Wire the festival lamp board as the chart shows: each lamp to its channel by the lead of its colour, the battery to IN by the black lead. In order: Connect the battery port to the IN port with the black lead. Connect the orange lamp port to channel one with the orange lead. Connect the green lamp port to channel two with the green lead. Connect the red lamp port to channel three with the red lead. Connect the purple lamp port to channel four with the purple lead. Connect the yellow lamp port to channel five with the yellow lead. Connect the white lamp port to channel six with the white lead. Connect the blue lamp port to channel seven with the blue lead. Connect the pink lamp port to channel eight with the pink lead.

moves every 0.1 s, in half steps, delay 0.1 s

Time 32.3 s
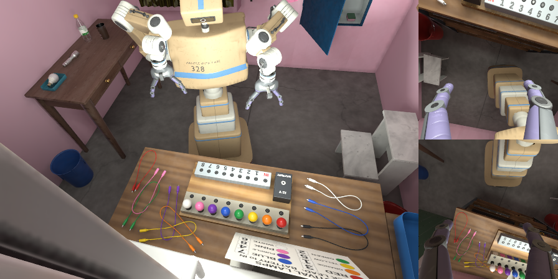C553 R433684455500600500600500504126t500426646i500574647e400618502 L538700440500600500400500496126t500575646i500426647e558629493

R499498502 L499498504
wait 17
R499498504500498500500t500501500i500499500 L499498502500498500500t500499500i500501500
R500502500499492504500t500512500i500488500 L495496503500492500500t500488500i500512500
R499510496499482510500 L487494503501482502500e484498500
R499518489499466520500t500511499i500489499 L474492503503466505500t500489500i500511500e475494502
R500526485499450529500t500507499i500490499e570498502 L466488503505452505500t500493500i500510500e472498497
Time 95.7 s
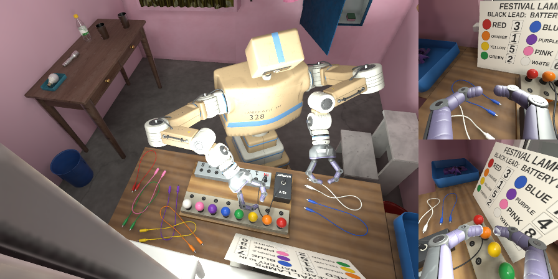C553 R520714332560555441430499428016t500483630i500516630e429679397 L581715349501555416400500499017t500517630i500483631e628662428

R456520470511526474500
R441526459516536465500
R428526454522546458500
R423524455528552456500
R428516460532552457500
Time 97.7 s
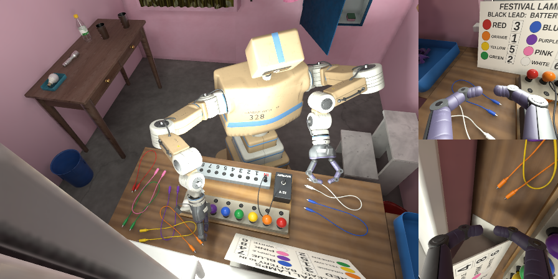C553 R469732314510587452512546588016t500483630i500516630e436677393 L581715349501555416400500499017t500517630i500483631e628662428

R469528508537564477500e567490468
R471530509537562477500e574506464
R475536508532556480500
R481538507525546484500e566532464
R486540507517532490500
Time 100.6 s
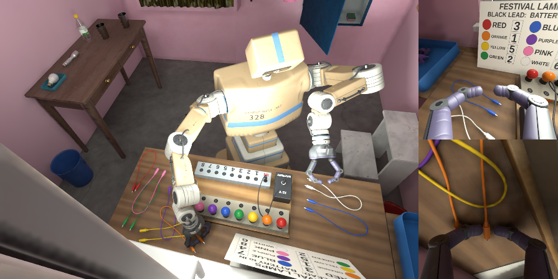C553 R461762318514598484576500565016t500483630i500516630e448687383 L581715349501555416400500499017t500517630i500483631e628662428

hold
hold
Rt500505501i500496501
hold
Ri500495501
Rt500503500i500495500
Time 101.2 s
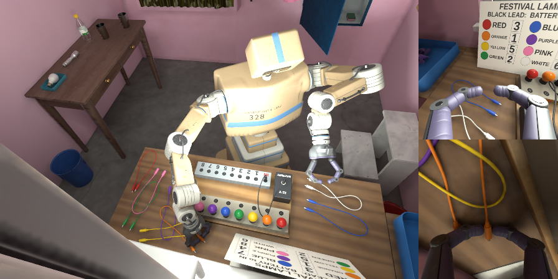C553 R461762318514598484576500565010t500487630i500514630e448687383 L581715349501555416400500499017t500517630i500483631e628662428

Rt500502498i500494497
Rt500509493i500484489
Rt500515488i500476481
Rt500516488i500475480
Rt500515491i500476483
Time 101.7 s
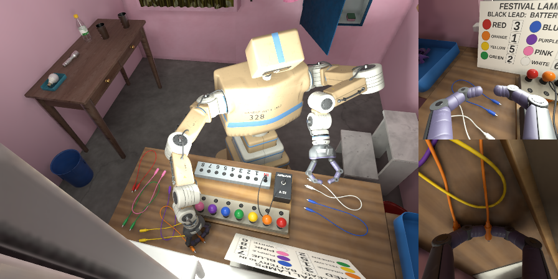C553 R461763318514598485576499565005t500489628i500511629e448687383 L581715349501555416400500499017t500517630i500483631e628662428

Rt500511494i500480488
Rt500508497i500485492
Rt500506497i500487493
hold
hold
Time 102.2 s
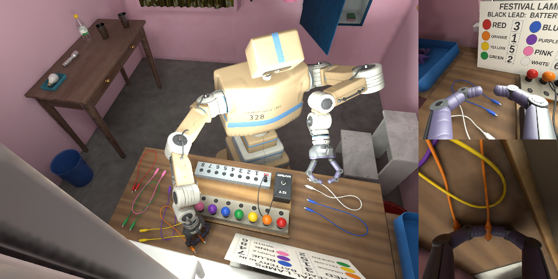C553 R461762318514598484576500565005t500489629i500511630e448687383 L581715349501555416400500499017t500517630i500483631e628662428

R501498502
hold
R501498502
Rt500509495i500484490
Rt500510494i500482488
Rt500512493i500479486
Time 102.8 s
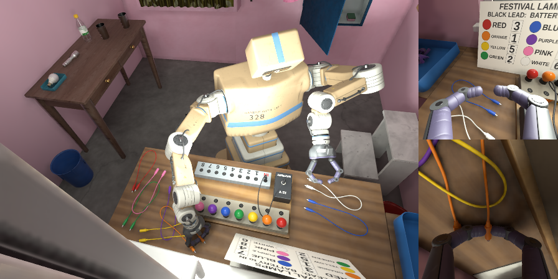C553 R461762318514598484576500565005t500489629i500511630e448687383 L581715349501555416400500499017t500517630i500483631e628662428

Rt500515491i500476482 Lt500495500i500505500
R501492504t500516489i500474479
R501480504 Li500505500
R501454504t500514490i500475481 Lt500497500i500505500
R503428505500498500500t500511493i500480486 Lt500497500i500505500
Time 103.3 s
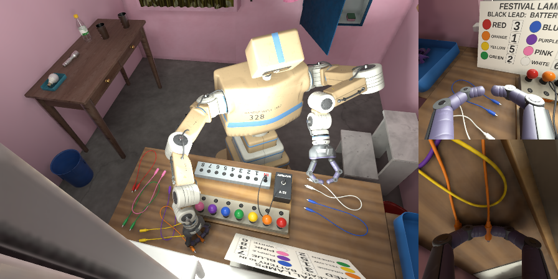C553 R461761318514598484576500565004t500490628i500511630e448686383 L581715349501555416400500499009t500512630i500487631e628662428

R500404506497492503500t500507496i500485491e539448502 Lt500497500i500505500
R496392507494482507500i500486491e541436509 Lt500496500i500505500
R489392511491466512500t500507497i500486492e529438516 Lt500496500i500505500
R482402514485452517500t500508495i500484490 L503496505t500496500
R477416517482440522500t500510494i500482488 L511486511t500498498i500504497
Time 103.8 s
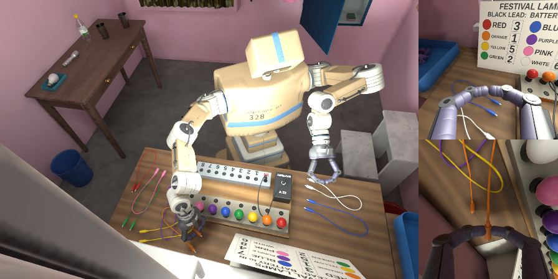C553 R460738318512598482567505574005t500489629i500511630e454673386 L581715349501555416400500499000t500508630i500494631e628662428

R476424519480434528500t500512492i500479485 L522474518t500498498i500505497
R478424519479434532500t500509495i500484489 L539456531
R479424517478434536500t500507496i500487492 L552444539e548470546
R481426516475436539500 L548448536e540464550
R483430516473440540500 L535462526500500500500e525474538
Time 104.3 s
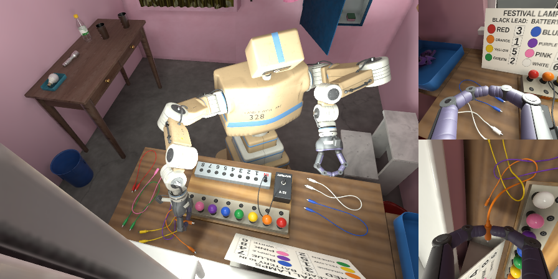C553 R453716321501594467506533594005t500489629i500510630e446657400 L590706355500554416400500499000t500507630i500495631e637655437

R486432515470444544500i500486491e454482548 L515480514i500504498
R488434513467446545500t500510495i500483489e449498542 L507492506t500499499
R493430511465446546500t500507497i500487492e447506542 Li500503498
R497432512465450546500t500508496i500486491e448514538
R501430513462452548500t500507496i500487492e448524534 L501498502
